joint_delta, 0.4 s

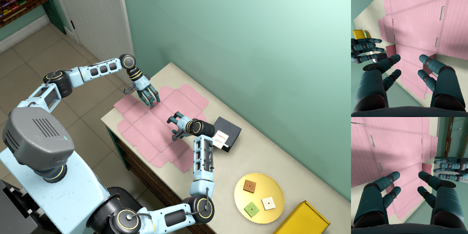R joints 52 28 -61 77 92 -63 -53, 530 -15 98, 0 69 -73, 11 72 68, 36, tips 18 -26 131, 19 26 131, -19 26 131, -19 -27 132. L joints 54 38 -58 67 104 -74 -79, 549 146 95, -4 -68 -73, 4 73 -68, 36, tips 18 27 131, 19 -26 131, -19 -26 131, -19 27 131. Torso joints 732. Base. Camera 104 -404 1270, 34 31 -89, 68 -74 1

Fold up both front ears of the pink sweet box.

R398684496771436567565501i500500500m500500500r500501500 L392704507740535560519499t500499500i500500501m500500501r500500500
